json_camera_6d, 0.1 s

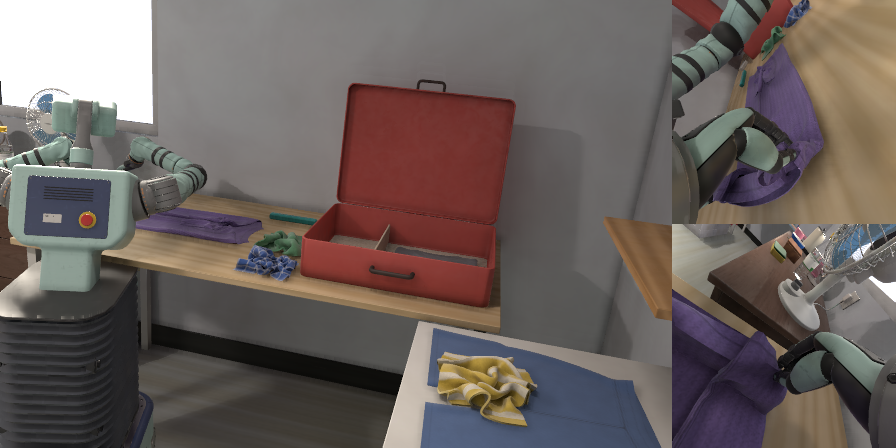R -827 -140 2405, -8 95 31, -85 -22 47, 0, tips 12 39 102, 18 48 105, 4 46 105. L -874 -88 2229, -9 95 31, -99 -7 -8, 1, tips 13 -35 102, 16 -48 105, 3 -48 104. Base. Camera 748, 8 -95 -31
{"right": {"position": [-0.827, -0.140, 2.405], "rotation": [-0.516, 0.230, -0.825, -0.853, -0.223, 0.472], "gripper": 0.000, "thumb": [0.012, 0.039, 0.102], "index": [0.018, 0.048, 0.105], "middle": [0.004, 0.046, 0.105]}, "left": {"position": [-0.874, -0.088, 2.229], "rotation": [0.054, 0.316, -0.947, -0.995, -0.066, -0.078], "gripper": 0.001, "thumb": [0.013, -0.035, 0.102], "index": [0.016, -0.048, 0.105], "middle": [0.003, -0.048, 0.104]}, "base": [0.000, 0.000, 0.000]}

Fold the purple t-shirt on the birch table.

{"right": {"position": [-0.806, -0.156, 2.402], "rotation": [-0.516, 0.228, -0.826, -0.853, -0.220, 0.473], "gripper": 0.000, "thumb": [0.016, 0.059, 0.091], "index": [0.017, 0.030, 0.096], "middle": [0.004, 0.038, 0.100]}, "left": {"position": [-0.856, -0.100, 2.215], "rotation": [0.053, 0.314, -0.948, -0.995, -0.064, -0.077], "gripper": 0.000, "thumb": [0.016, -0.057, 0.091], "index": [0.017, -0.031, 0.097], "middle": [0.004, -0.041, 0.101]}, "base": [0.000, 0.000, 0.001]}
